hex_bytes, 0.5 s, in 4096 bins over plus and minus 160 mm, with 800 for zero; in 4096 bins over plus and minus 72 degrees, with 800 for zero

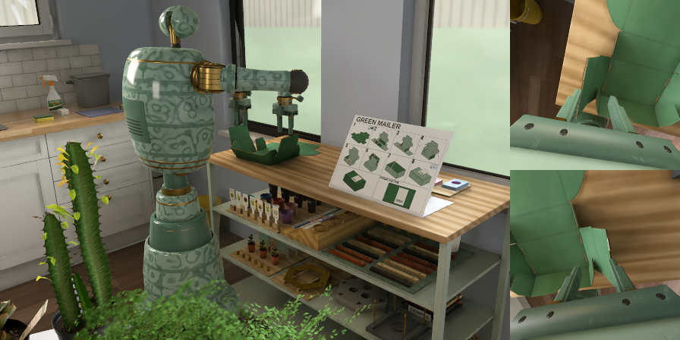R 116 520 2155, 0 100 0, 72 0 -70, 51. L -89 522 2351, 0 100 0, 72 0 -70, 50. Base. Camera 677, -1 31 95, 100 4 0

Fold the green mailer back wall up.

B5576C78B7F78037FFAD37FBA1D7827FD805A628BE800800800
